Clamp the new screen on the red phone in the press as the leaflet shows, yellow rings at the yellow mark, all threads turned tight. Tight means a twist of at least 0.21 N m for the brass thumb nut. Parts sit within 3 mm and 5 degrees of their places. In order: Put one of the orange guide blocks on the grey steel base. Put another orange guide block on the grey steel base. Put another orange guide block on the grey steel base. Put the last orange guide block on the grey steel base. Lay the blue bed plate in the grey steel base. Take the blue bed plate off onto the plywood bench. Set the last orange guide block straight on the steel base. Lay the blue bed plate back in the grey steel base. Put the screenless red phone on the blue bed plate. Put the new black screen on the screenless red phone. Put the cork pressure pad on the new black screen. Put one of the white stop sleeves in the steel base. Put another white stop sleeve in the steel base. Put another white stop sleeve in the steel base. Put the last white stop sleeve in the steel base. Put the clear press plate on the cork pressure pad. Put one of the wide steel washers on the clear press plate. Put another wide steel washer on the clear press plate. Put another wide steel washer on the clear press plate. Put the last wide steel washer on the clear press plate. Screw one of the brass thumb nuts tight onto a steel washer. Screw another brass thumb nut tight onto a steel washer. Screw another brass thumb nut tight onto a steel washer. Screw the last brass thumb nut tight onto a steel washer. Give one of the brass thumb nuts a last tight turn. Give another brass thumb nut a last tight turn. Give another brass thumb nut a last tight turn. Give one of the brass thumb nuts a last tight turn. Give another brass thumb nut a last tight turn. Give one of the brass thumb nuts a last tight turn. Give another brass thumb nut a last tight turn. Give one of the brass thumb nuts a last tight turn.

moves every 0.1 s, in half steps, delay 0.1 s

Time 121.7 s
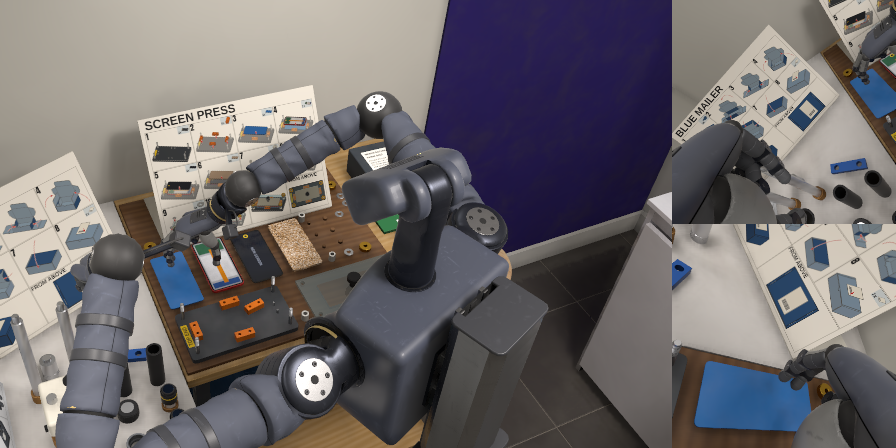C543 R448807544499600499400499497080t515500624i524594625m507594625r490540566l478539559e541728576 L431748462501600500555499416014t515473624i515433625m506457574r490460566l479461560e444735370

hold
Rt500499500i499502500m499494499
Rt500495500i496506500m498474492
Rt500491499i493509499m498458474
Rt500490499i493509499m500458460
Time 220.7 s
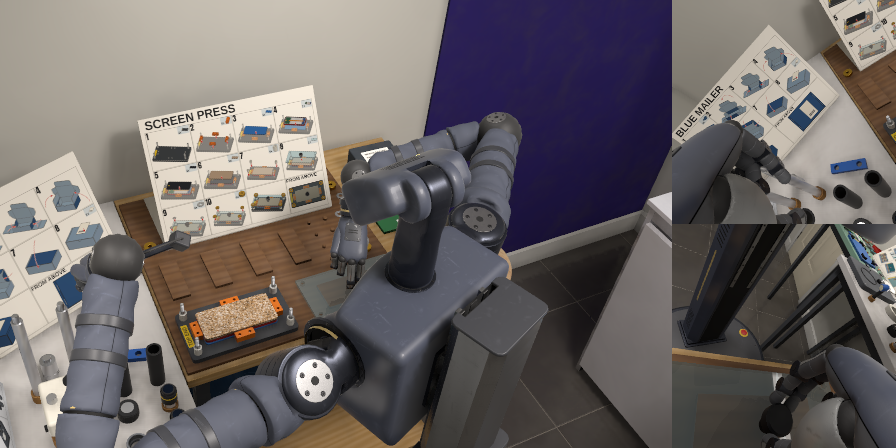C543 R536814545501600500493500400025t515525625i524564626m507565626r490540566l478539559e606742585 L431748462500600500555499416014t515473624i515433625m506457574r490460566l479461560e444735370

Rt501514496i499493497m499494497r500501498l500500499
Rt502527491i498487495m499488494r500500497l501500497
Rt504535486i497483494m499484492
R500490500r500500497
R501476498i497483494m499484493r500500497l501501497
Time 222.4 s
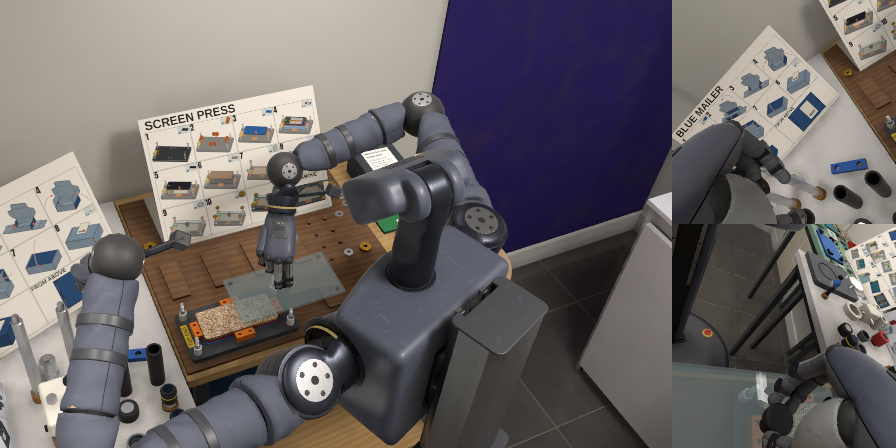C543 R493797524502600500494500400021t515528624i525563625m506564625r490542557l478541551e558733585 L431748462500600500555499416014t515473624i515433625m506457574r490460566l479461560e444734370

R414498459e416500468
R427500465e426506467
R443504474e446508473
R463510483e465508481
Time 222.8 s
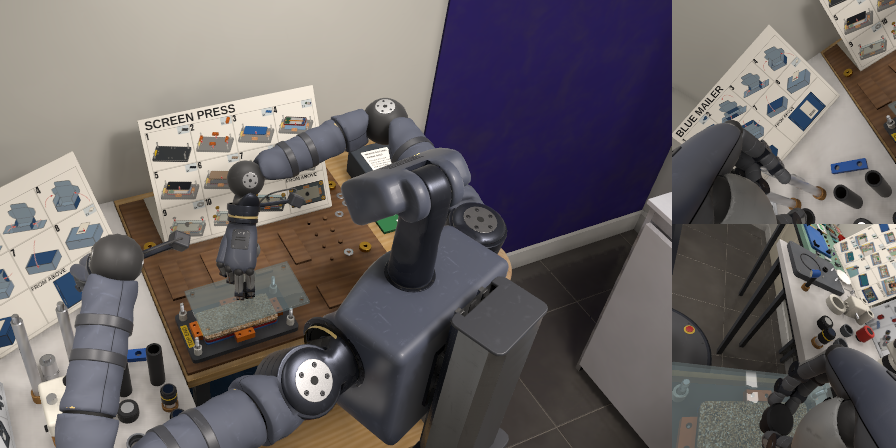C543 R477798517502600500494500400021t515528624i525563625m506564625r490542556l478542551e542734578 L431748462501600500555499416014t515473624i515433625m506457574r490460566l479461560e444734370

R481510492
R492502497
hold
hold
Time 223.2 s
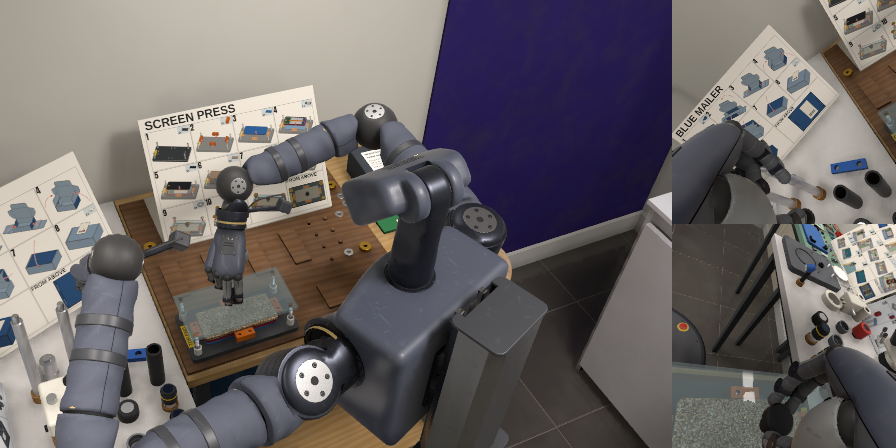C543 R474799515501600500493500400021t515528624i525563625m506564625r490542556l478542551e539735576 L431748462500600500555499416014t515473624i515433625m506457574r490460566l479461560e444735370

hold
R504500498
R507504497501500503500
R504508498
R500512500i496482493r500501499
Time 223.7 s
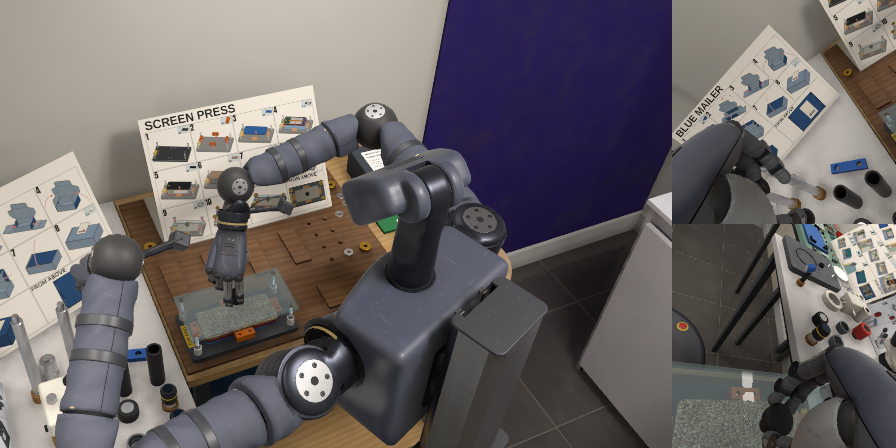C543 R475800515500600500493500400021t515528624i525563625m506564625r490542556l478542551e540736577 L431748462501600500555499416014t515473624i515433625m506457574r490460566l479461560e444735370

R500516500
R500518500
R500516500
R502514501
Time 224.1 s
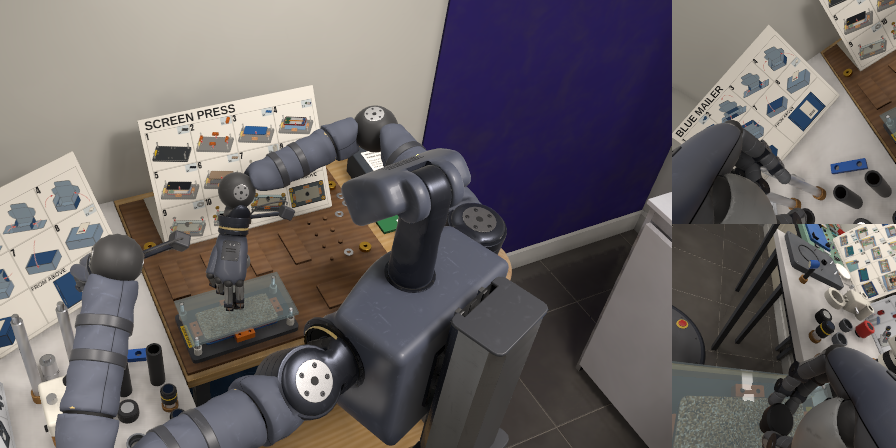C543 R474804515500600500493500400021t515528624i525563625m506564625r490543556l478542550e540738577 L431748462501600500555499416014t515473624i515433625m506457574r490460566l479461560e444735370

R502510501
R500506500
hold
R499500497
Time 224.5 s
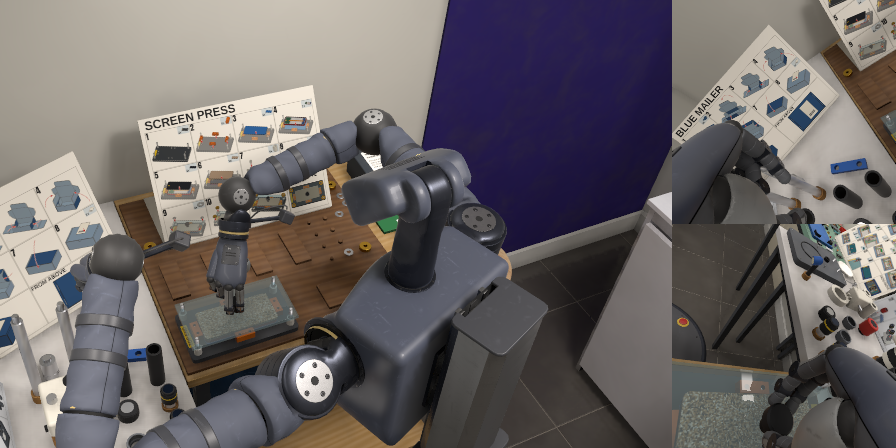C543 R474806515500600500493500400021t515528624i525563625m506564625r490543556l478542550e539739577 L431748462501600500555499416014t515473624i515433625m506457574r490460566l479461560e444735370

R502500497
R504500498
R504500501
R503500502
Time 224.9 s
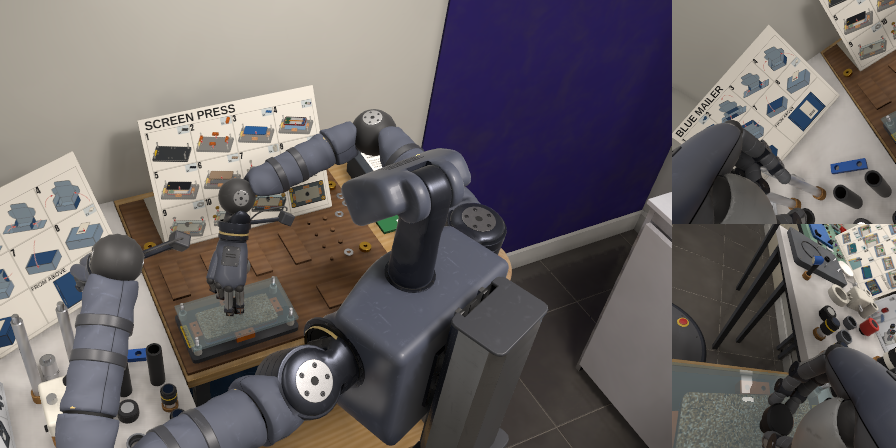C543 R475806515500600500493500400021t515528624i525563625m506564625r490543556l478542550e540739577 L431748462501600500555499416014t515473624i515433625m506457574r490460566l479461560e444735370

R501500503
R496500502
R497504501
R501506498
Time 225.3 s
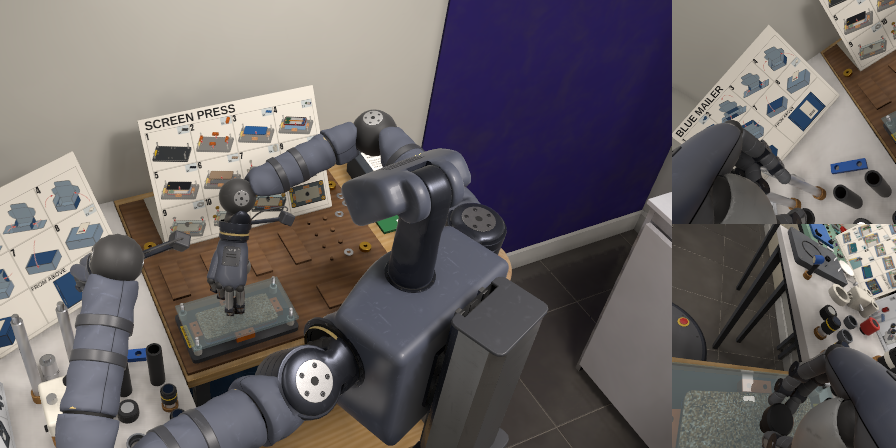C543 R474807515500600500493500400021t515528624i525563625m506564625r490543556l478542550e539740577 L431748462501600500555499416014t515473624i515433625m506457574r490460566l479461560e444735370

hold
hold
hold
R501500498t502517495i498490497m500491497
Rt501500500i500499500m500499500e497492498
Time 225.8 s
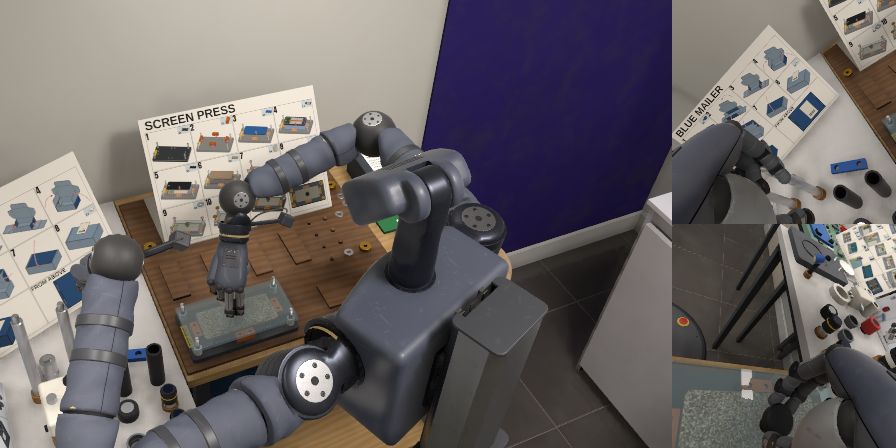C543 R475808515500600500493500400021t515527624i525563625m506564625r490543556l478542550e539740577 L431748462501600500555499416014t515473624i515433625m506457574r490460566l479461560e444735370

R500500500t500499500i500502500m500501500
Rt500498500i500503500m500503500
Rt500498500i500504500m500504500
Rt500494500i500509500m500508500r500499502l500499501
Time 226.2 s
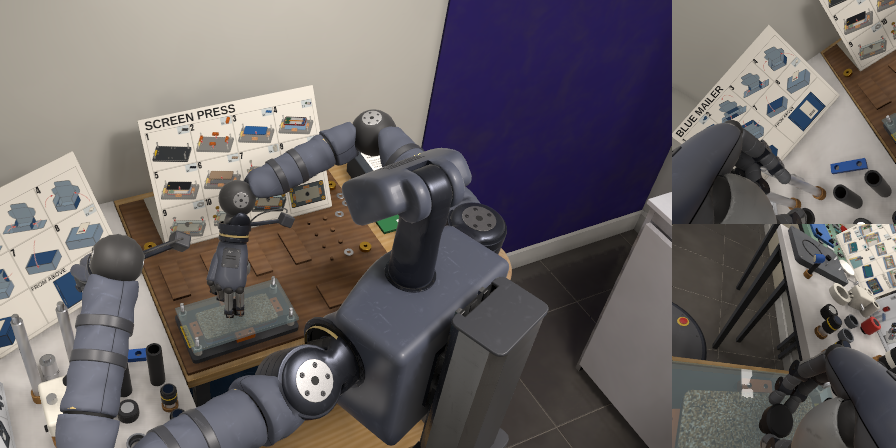C543 R474808515500600500493500400027t515524624i525566626m506567626r490543556l478542550e539739576 L431748462500600500555499416014t515473624i515433625m506457574r490460566l479461560e444734370

Ri499507500m500506500r500498506l501498505
Rt500497500r500499504l500499504
Rr500498504l501498504
Rt500501500r500499505l500499504
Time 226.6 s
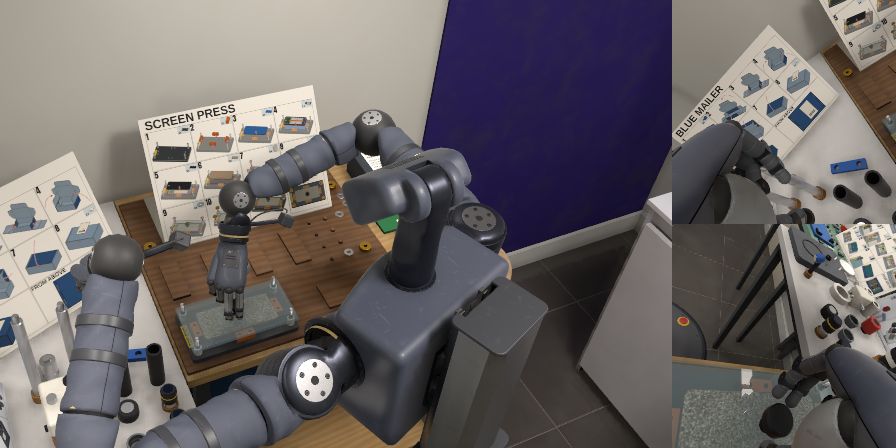C543 R474808515500600500493500400038t515520624i524573626m506573626r490541560l478540555e539739576 L431748462501600500555499416014t515473624i515433625m506457574r490460566l479461560e444734370

hold
Rr500501503l500501503
Rr500500502l501500502
R500498500
R500490500l500500501
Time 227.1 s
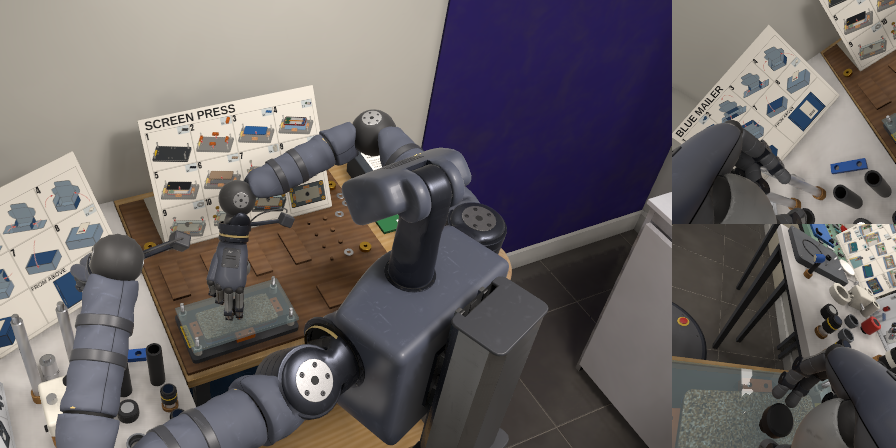C543 R474808515500600500493500400037t515521624i524573626m506573626r490540565l479539559e539739576 L431748462500600500555499416014t515473624i515433625m506457574r490460566l479461560e444734370

R502480501
R511474509
R525474524
R541478539
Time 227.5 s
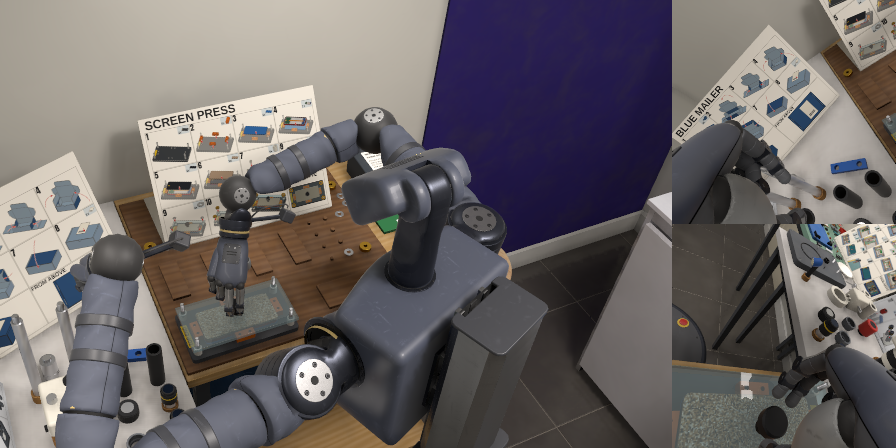C543 R476803516500600500493500400037t515521624i524573626m506573626r490540566l478539560e543737578 L431748462501600500555499416014t515473624i515433625m506457574r490460566l479461560e444734370

R553484550e559488527
R554490553e566488527
R550492548e558496522
R541494539e549496516
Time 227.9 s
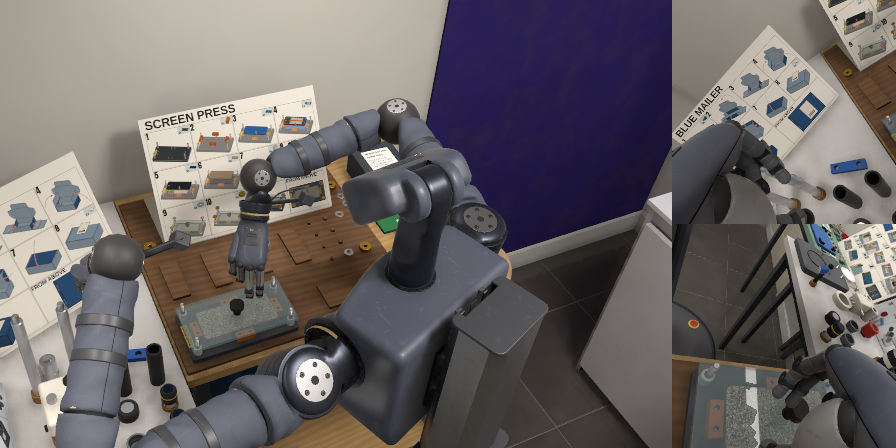C543 R487800527499600500493500400037t515521624i524573626m506573626r490540566l478539560e556735584 L431748462501600500555499416014t515473624i515433625m506457574r490460566l479461560e444734370

R529496529
R518498517
hold
hold
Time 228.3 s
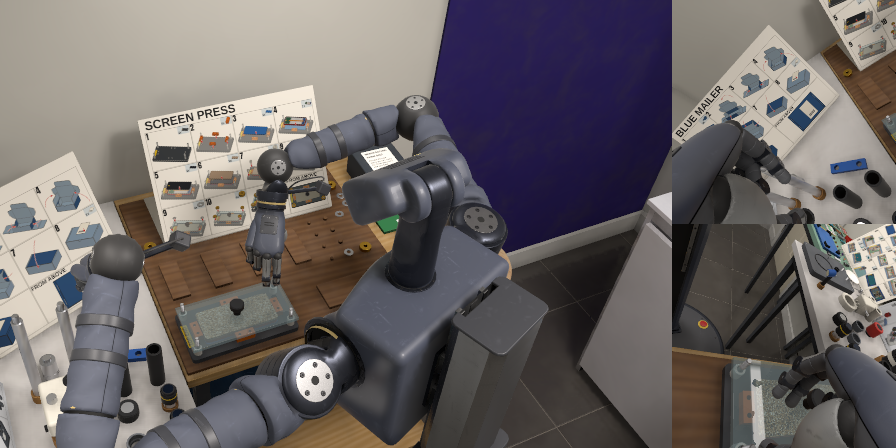C543 R492799532500600500493500400037t515521624i524573626m506573626r490540566l478539560e561735586 L431748462501600500555499416014t515473624i515433625m506457574r490460566l479461560e444734370

R500500500
hold
Rt500499500i500502500m500499499
Rt499492502i498510502m500491495
Rt500481501i496521501m499475477
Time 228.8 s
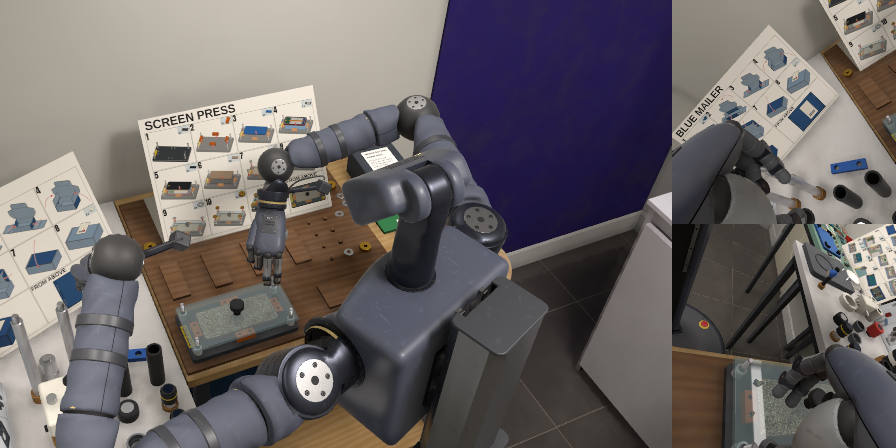C543 R492799532500600500493500400040t515519625i524576626m506571624r490540566l478539560e561735586 L431748462500600500555499416014t515473624i515433625m506457574r490460566l479461560e444734370

Rt500473499i494526499m500474462
Rt500475497i494522496m501481458
Ri495513497m501493474
Rm500499488
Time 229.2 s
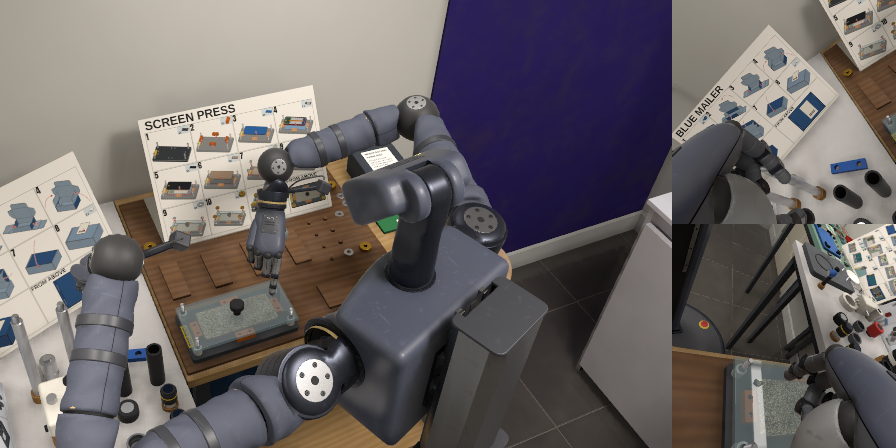C543 R492799532500600500493500400068t515490623i517604624m506543579r490540566l478539560e561735586 L431748462500600500555499416014t515473624i515433625m506457574r490460566l479461560e444734370

Rm500500495
hold
R503502502t500511502i499489502
R513504513t501516501i500483500
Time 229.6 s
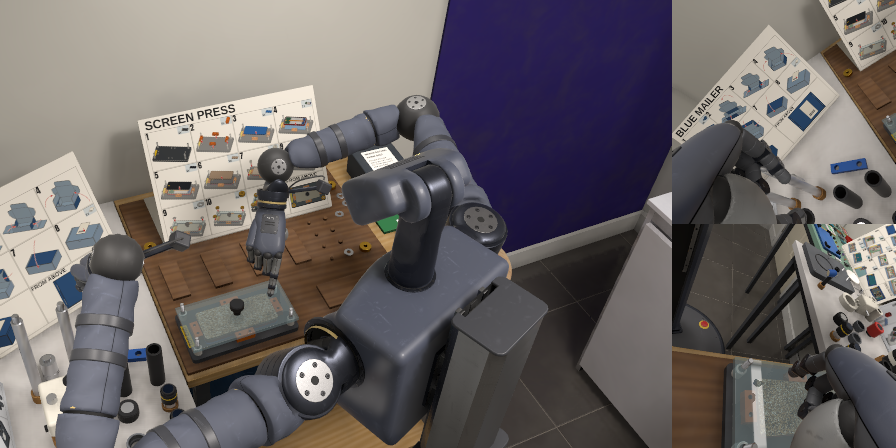C543 R492800532500600500493500400069t515490623i515604624m506543575r490540566l478539560e562735586 L431748462501600500555499416014t515473624i515433625m506457574r490460566l479461560e444734370

R525508527t501516498i500484498
R541514539t500511493i500488490
R553520550t501511485i501488483e558506510
R561522563t501510485i501490486
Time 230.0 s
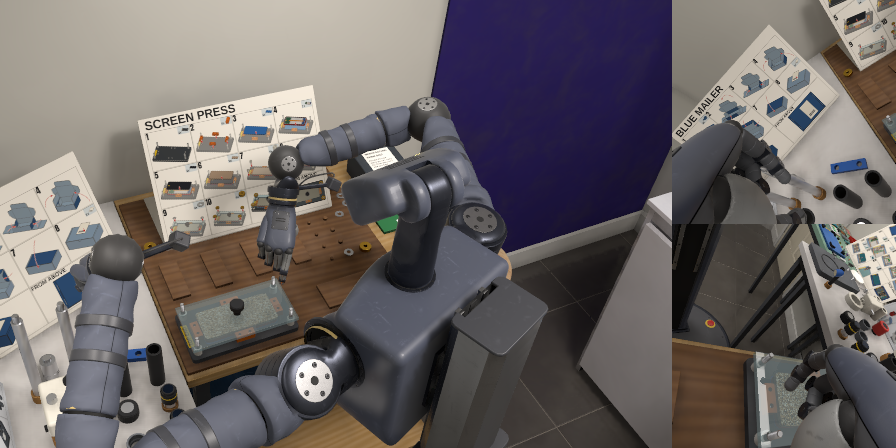C543 R500803540500600500493500400038t515509618i515582616m506543575r490540566l478539560e571737588 L431748462501600500555499416014t515473624i515433625m506457574r490460566l479461560e444735370

R569524570t501512489i501490492
R573526571t499505497i499501501
R573526571t500507498i501495498m500500498r500500499l500500499e576510498
R573526571i501496499m500501500r499500500l501500500e571504495
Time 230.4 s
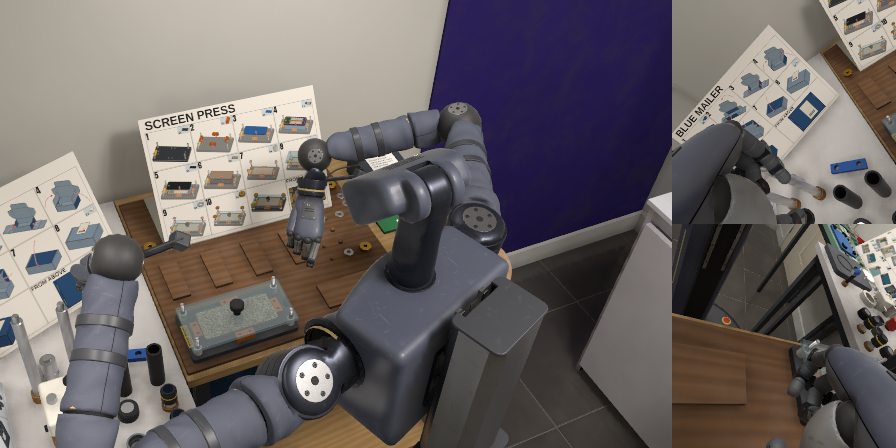C543 R516808555500600500493500400025t516519608i516576609m506543574r490540566l478539560e589740588 L431748462501600500555499416014t515473624i515433625m506457574r490460566l479461560e444734370

R569524570i501498499
R563522561i500498501m500500501r500500501
R552518552t500501499i500495499m500500499r501500500l500500499
R539514538t500496500i500499500m500499500l500499500
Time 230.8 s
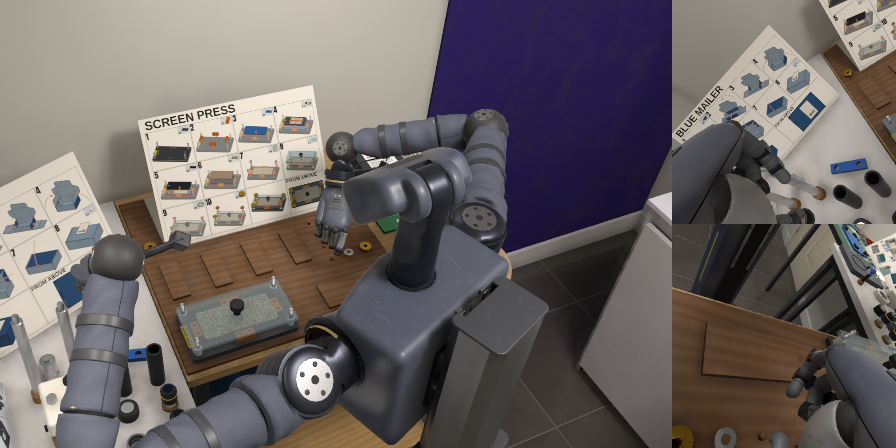C543 R529813569500600500493500400019t517523606i517570608m506544574r490540566l479539560e601742586 L431748462500600500555499416014t515473624i515433625m506457574r490460566l479461560e444734370

R525510527t500499500l500499500
R511504512t501500501m500500501r499500500l500500501
hold
R500500500t500501500
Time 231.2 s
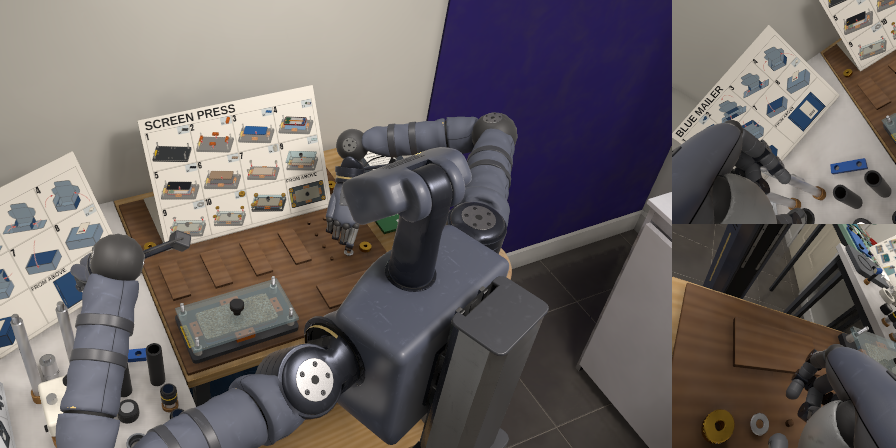C543 R532814572500600500493500400020t517523607i517571608m506543575r490540566l479539560e604743586 L431748462501600500555499416014t515473624i515433625m506457574r490460566l479461560e444734370

hold
R500510500
R501542498i500499500
R503562499e485512504
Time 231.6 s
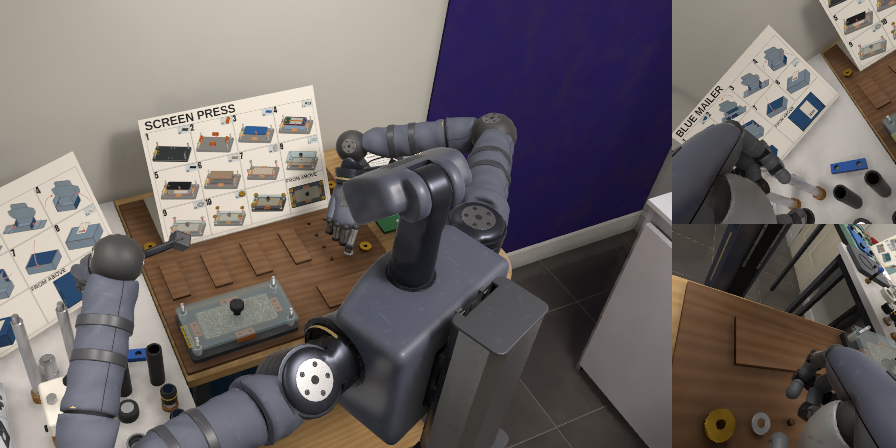C543 R532818572500600500493500400019t517523606i517571608m506544575r490540566l479539560e603744586 L431748462500600500555499416014t515473624i515433625m506457574r490460566l479461560e444734370

R503546499e489510502
R500518500e494506501
R500506500
R500504500
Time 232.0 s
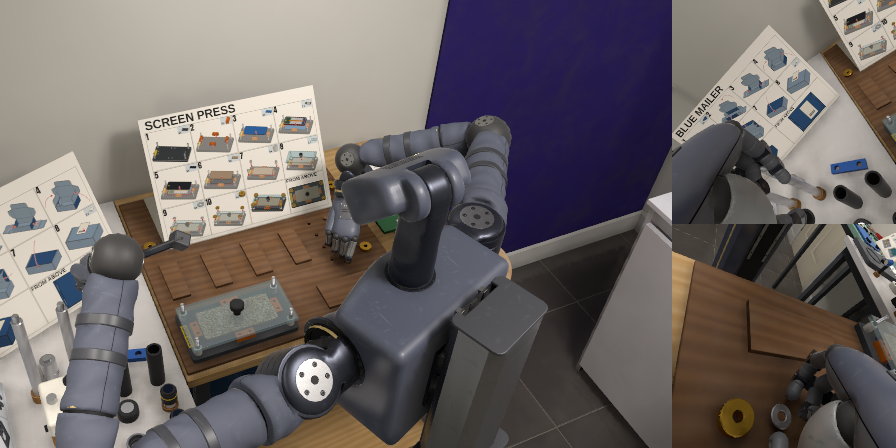C543 R533824572500600500493500400019t517523606i517570608m506544575r490540566l479539560e601745586 L431748462500600500555499416014t515473624i515433625m506457574r490460566l479461560e444734370

hold
hold
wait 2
Rt501505500i501495500
hold
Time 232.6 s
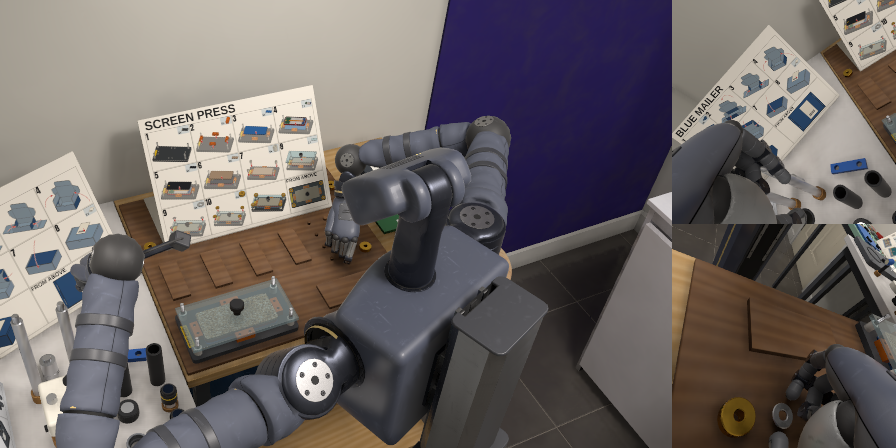C543 R533825572500600500493500400019t517523606i517570608m506544575r490540566l479539560e601746586 L431748462500600500555499416014t515473624i515433625m506457574r490460566l479461560e444734370

Ri500495500
Rt500502500i500495500
Rt500502500i500495500
Rt500502500i501495500
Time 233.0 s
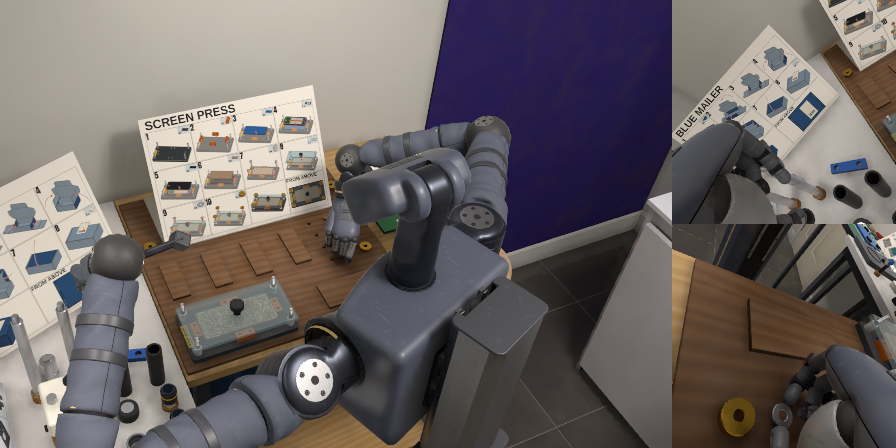C543 R533825572500600500493500400010t517528606i518564608m506544575r490540566l479539560e601746586 L431748462500600500555499416014t515473624i515433625m506457574r490460566l479461560e444734370

Rt500503500i501495500
Rt500500499i500499499m500500499l500500499
Rt500502499i500497498m500500497r500501498l500500498
Rt500503498r500500497l501500497
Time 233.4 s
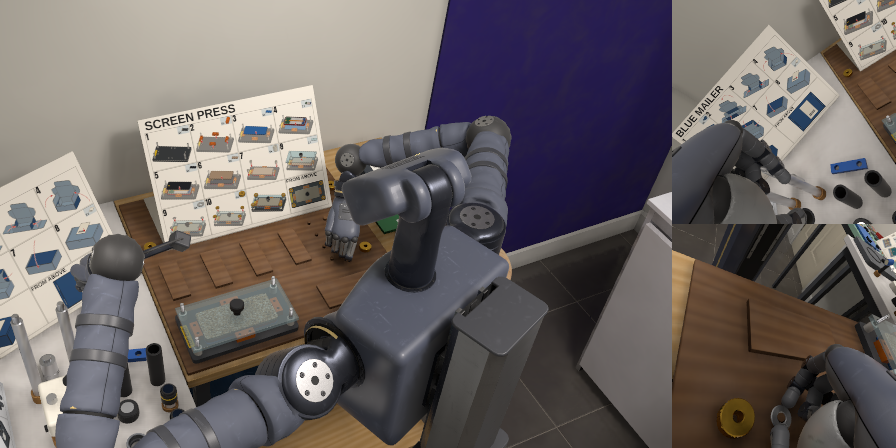C543 R533824572500600500493500400009t517529606i518561608m506544574r490540566l478539559e601745586 L431748462500600500555499416014t515473624i515433625m506457574r490460566l479461560e444734370

R500500500t501504499i501496499m500500497
R501494498i501495498m500500497r500500497l501501497
R501488498t500503498m500500497r500500497
R500476500m500500497l501500498
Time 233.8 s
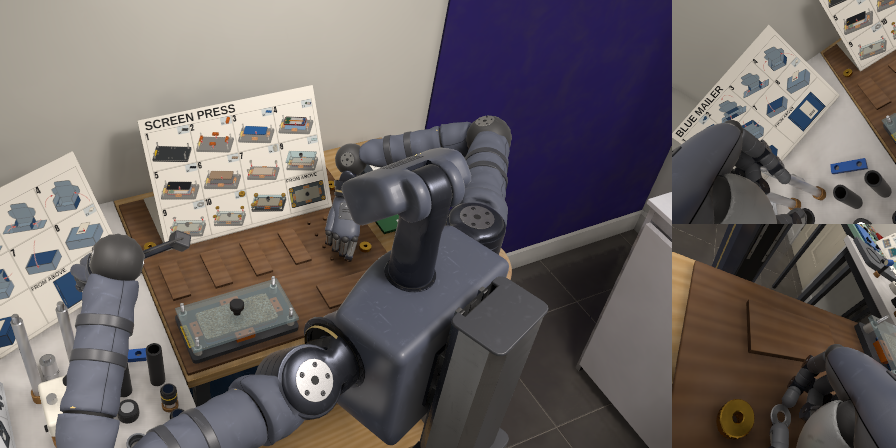C543 R533823572500600500493500400008t518530607i518562608m506544570r490540562l479540556e602745586 L431748462501600500555499416014t515473624i515433625m506457574r490460566l479461560e444734370

R492464494500508500500m500500497r500500497l500500498
R473458479500524500500
R453460462500538500500m500500497r500501498l500501498
R436470445500550500500e492486502 Le501500498
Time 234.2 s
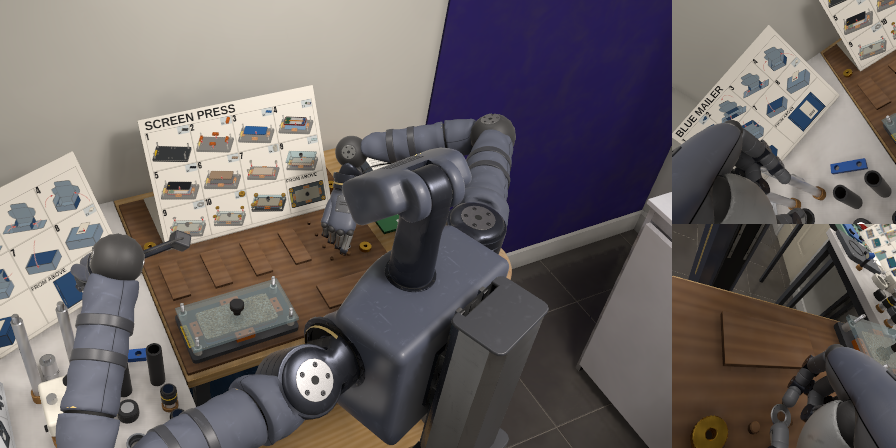C543 R527815568500600500478500403008t518530607i518562608m506544566r490540559l478540554e603743586 L431748462500600500555499416014t515473624i515433625m506457574r490460566l479461560e444734370

R422478433499556502500e482486505
R417484430499558502500m500501499r500501499l500501499e467486507
R416488432500558500500e456482509
R419490434500556500500e444476508
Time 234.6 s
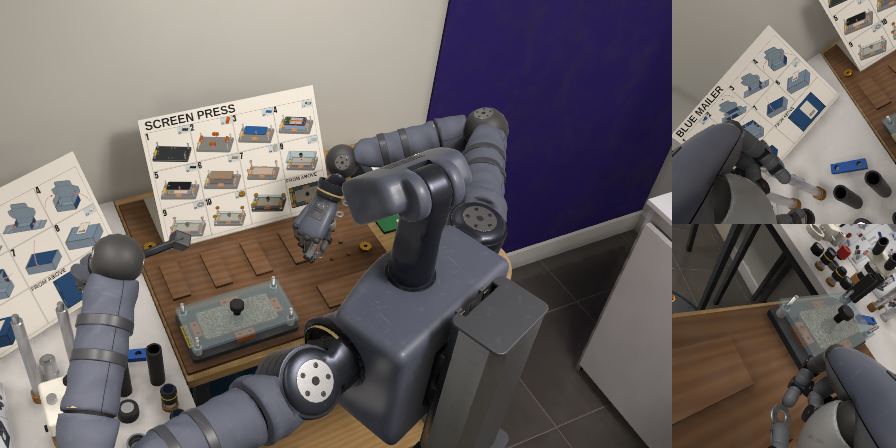C543 R510812554501600500440501420008t518530607i518562608m506544564r490541558l478541552e596740587 L431748462500600500555499416014t515473624i515433625m506457574r490460566l479461560e444734369

R422490436501554503500e436468505
R431490442501550503500e431462502
R441490448499542502500e427464497
R455492460499530502500
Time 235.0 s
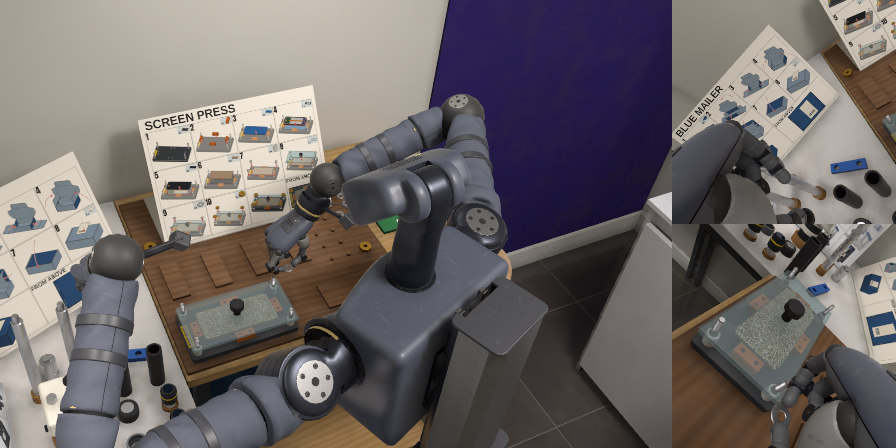C543 R495809541501600500415501447008t518530607i518562608m506545564r490542558l478541552e581732588 L431747462500600500555499416014t515473624i515433625m506457574r490460566l479461560e444734370

R470496473501522503500
R484496487501512503500
R495498497
hold
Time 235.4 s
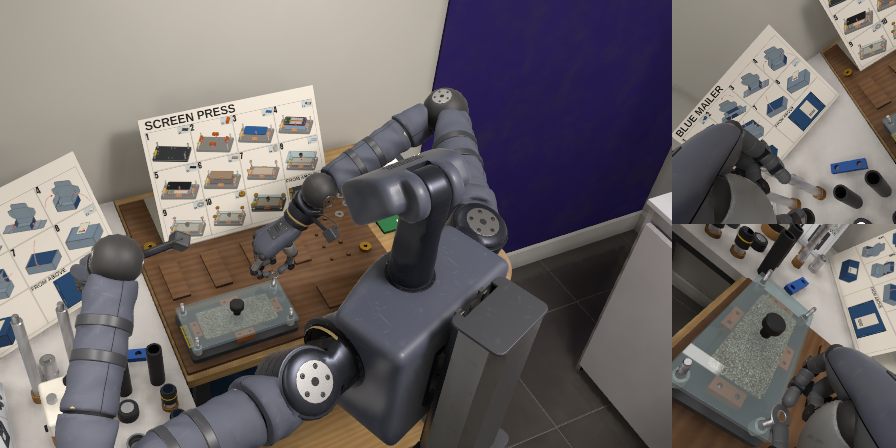C543 R491809537500600500410500455008t518530607i518562608m506545564r490542558l478541552e576731587 L431748462500600500555499416014t515473624i515433625m506457574r490460566l479461560e444734370

hold
R502502501505500503500
R502504501511500505500
R503508499514500504500
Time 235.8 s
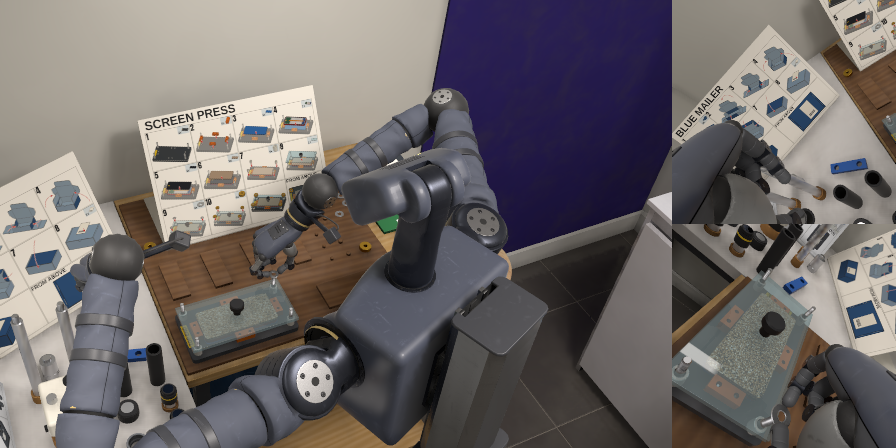C543 R491809538498600504410500455008t518530607i518562608m506545564r490542558l478541552e576731588 L431748462501600500555499416014t515473624i515433625m506457574r490460566l479461560e444734370

R501510498513500506500
R500508500
R500506500
R499504502
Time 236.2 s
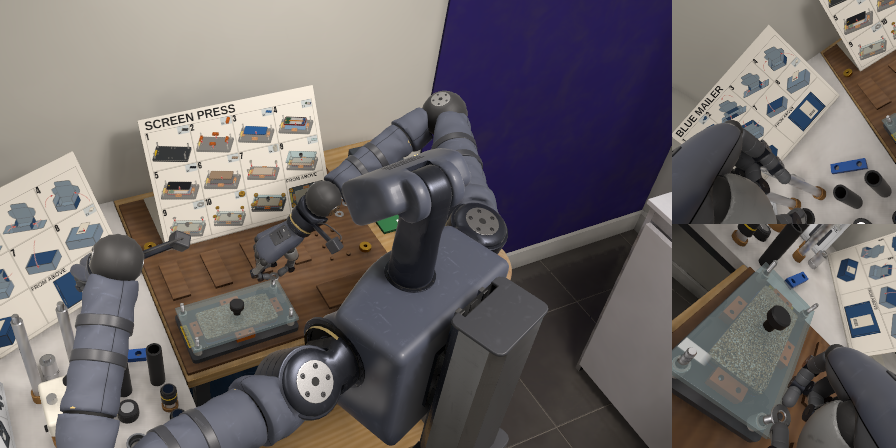C543 R491811538495599509410500456008t518530607i518562608m506545564r490542558l478541552e576733588 L431748462501600500555499416014t515473624i515433625m506457574r490460566l479461560e444734370

hold
R500502500
R499502497
R501502498
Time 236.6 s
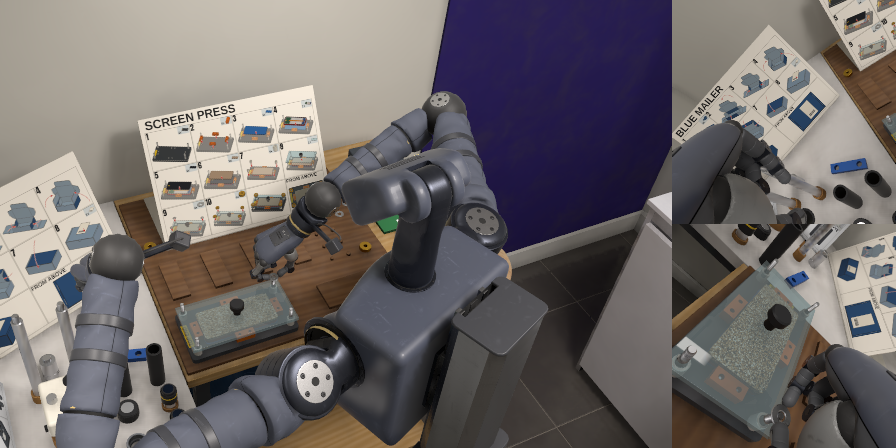C543 R491811538495599509410500455008t518530607i518562608m506545564r490542558l478541552e575733588 L431748462500600500555499416014t515473624i515433625m506457574r490460566l479461560e444734370

R503500499
R504500501t498502498r500501499
R503502502e497492498
R502502501e498494499
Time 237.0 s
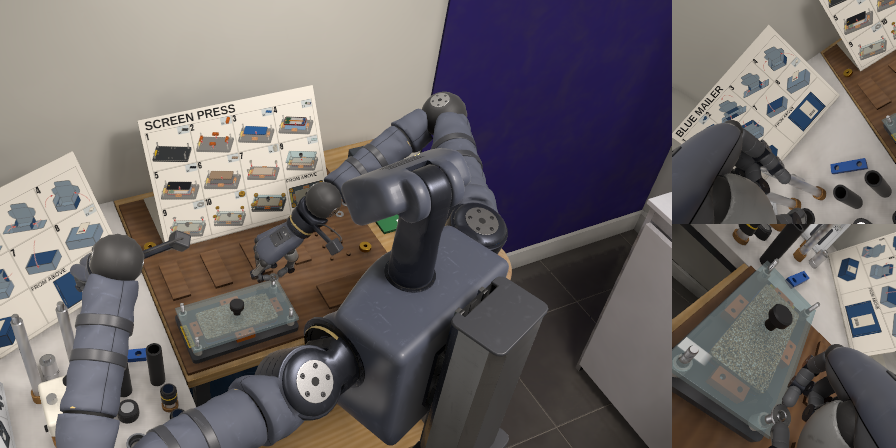C543 R491812538495599509411500455008t517531606i518562609m506545564r490542557l478541552e575733588 L431748462501600500555499416014t515473624i515433625m506457574r490460566l479461560e444734370

R500502500
R500502500
hold
hold
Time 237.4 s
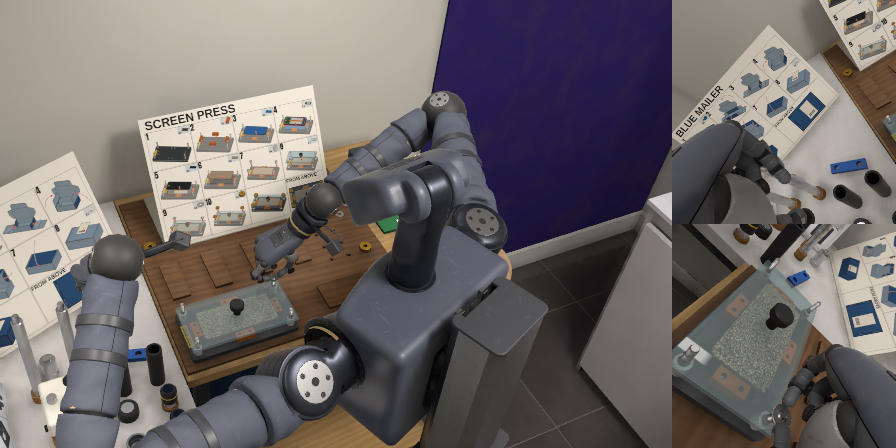C543 R491812538495599509410500455008t517530606i518562608m506545564r490542557l478541552e575733588 L431748462501600500555499416014t515473624i515433625m506457574r490460566l479461560e444734370

R500508500t500501499i501495498
R500516500i500498500
R500518500t500499500i500501500
R500512500t500498500i500503500
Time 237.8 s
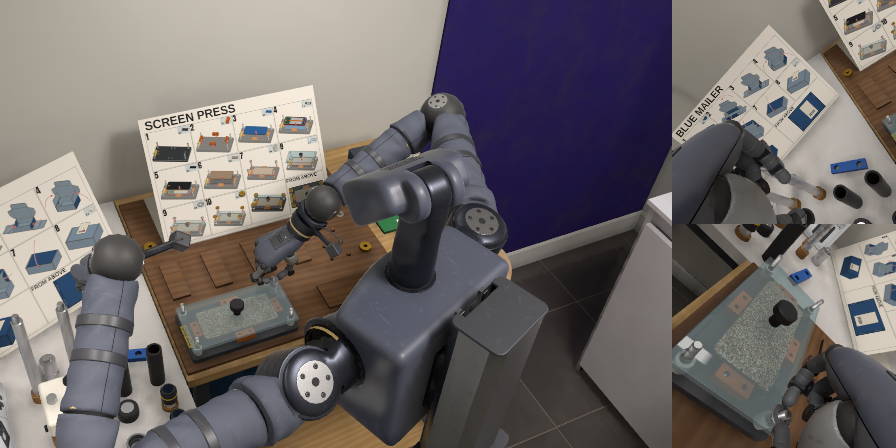C543 R491815538495599509410500456008t517530606i518562609m506545564r490542557l478541552e575735588 L431748462500600500555499416014t515473624i515433625m506457574r490460566l479461560e444734370

Rt500496500i500504499
R500494500t499493501i499508499m500499503r500500502l500500502
R500480500t500495500m500499506r500499504
R504472505500504500500m500500506l501497504
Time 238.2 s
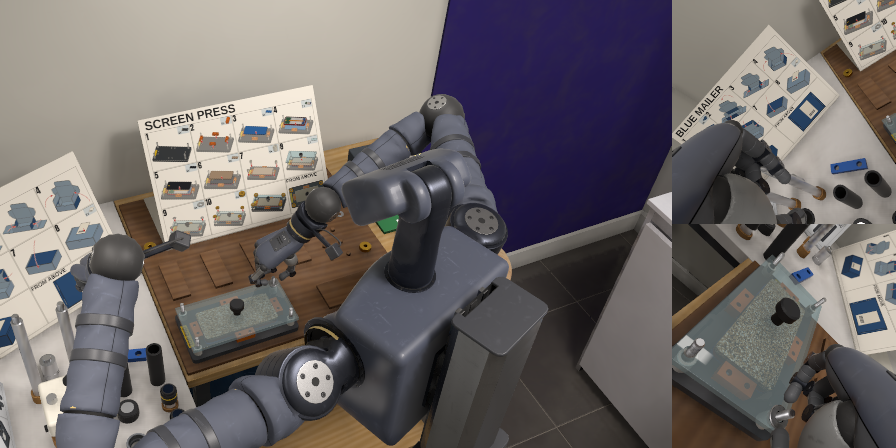C543 R491813538495599509410500455018t516524607i517570608m506544567r490542559l478541553e575734588 L431748462500600500555499416014t515473624i515433625m506457574r490460566l479461560e444734370

R514480526500522500500m500500506l500499503
R526496551498542499500m500500504r500500502l500500503
R538504569497556498500r500500502l500500503
R544506578496564499500m500500502l500500502e573522498
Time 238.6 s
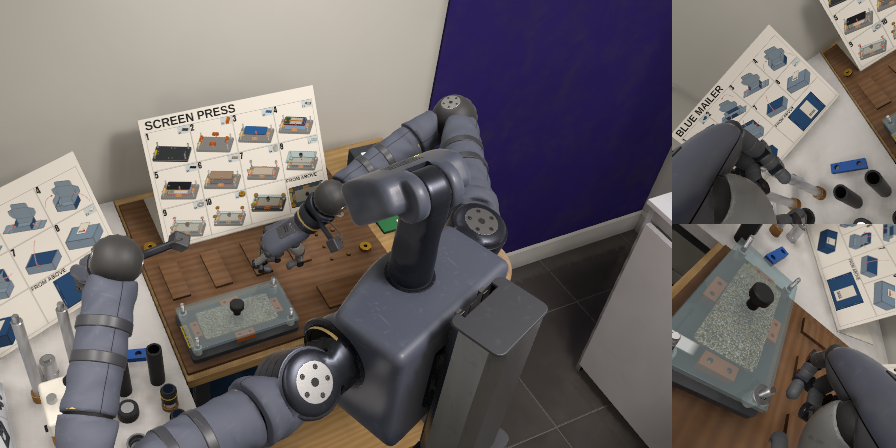C543 R496811547499600509402500481019t517524606i517571608m506544573r490541562l478540557e586737588 L431748462501600500555499416014t515473624i515433625m506457574r490460566l479461560e444734370

R544506582497566501500r500500502e568518495
R542508581498566499500r500500502l501500501e555518493
R542506581497566501500e553516492
R544506582497566501500r500500502e543514490
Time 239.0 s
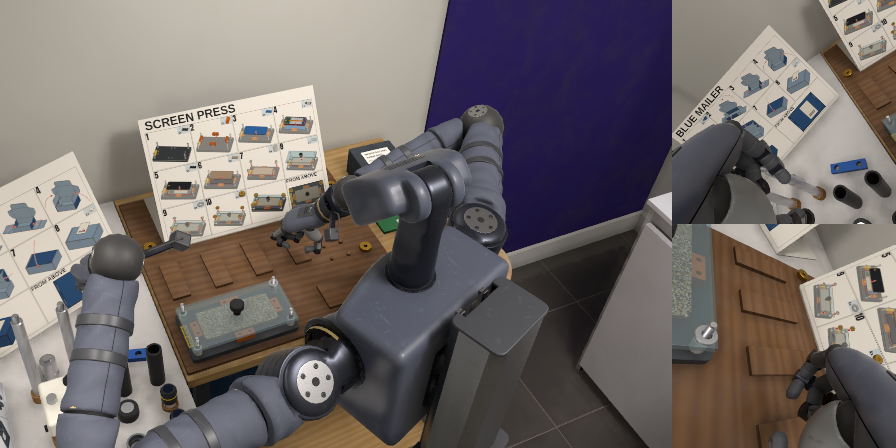C543 R506813565502600506405500530019t517523606i517571608m506544574r490541564l479540559e599740587 L431748462501600500555499416014t515473624i515433625m506457574r490460566l479461560e444734369

R545508583497568501500r500499501l500499501e539508492
R544508582497568501500
R543506579499566502500r500499501
R545506581499566502500
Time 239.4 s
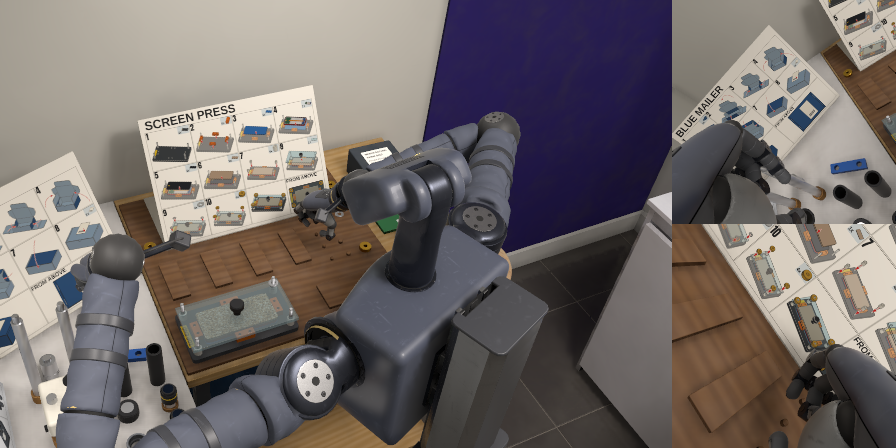C543 R515814583503600502431500572019t517523606i517571608m506544574r490540566l479539560e606742585 L431748462500600500555499416014t515473624i515433625m506457574r490460566l479461560e444734370

R545506581499566502500
R543506579499566502500
R539506574499560502500e499498502
R534504564501550503500e496494502
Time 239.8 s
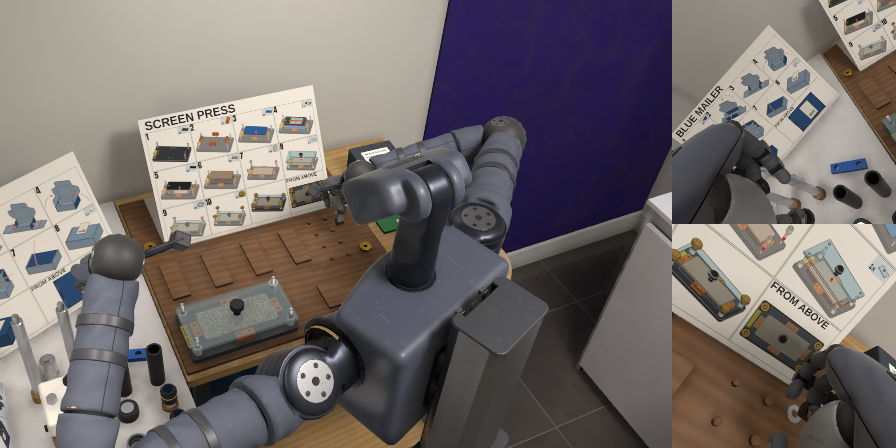C543 R525816599501600500473501596019t517523606i517571608m506544574r490540566l479539560e609743584 L431748462500600500555499416014t515473624i515433625m506457574r490460566l479461560e444734369

R524502547502538501500
R518502531500528500500
R509502516500514500500
R504500505
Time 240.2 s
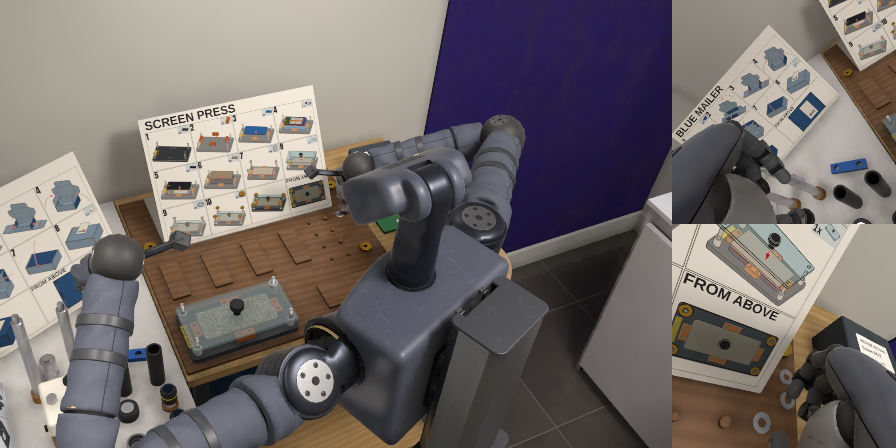C543 R529816607500600499494501600019t517523606i517571608m506544574r490540566l479539560e608743585 L431748462500600500555499416014t515473624i515433625m506457574r490460566l479461560e444734369

hold
hold
R498534499
R497564501
R498556499
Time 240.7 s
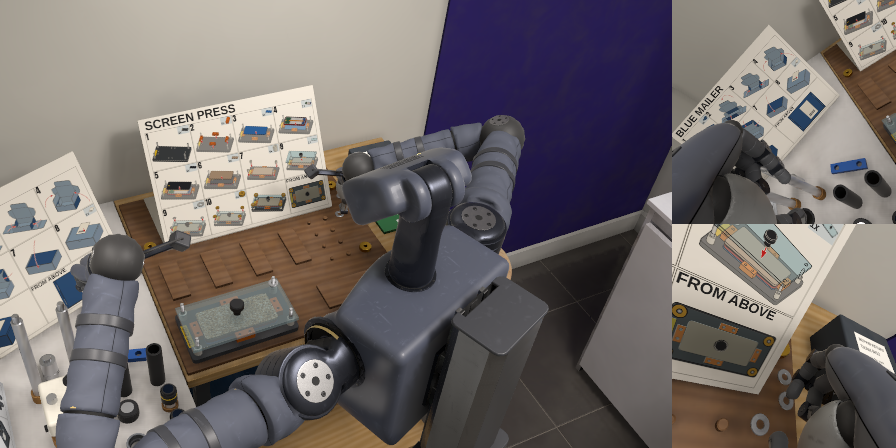C543 R529821607500600500494500600019t517523606i517571608m506544574r490540566l479539560e606745585 L431748462500600500555499416014t515473624i515433625m506457574r490460566l479461560e444734369

R498526499
R500508500
hold
hold
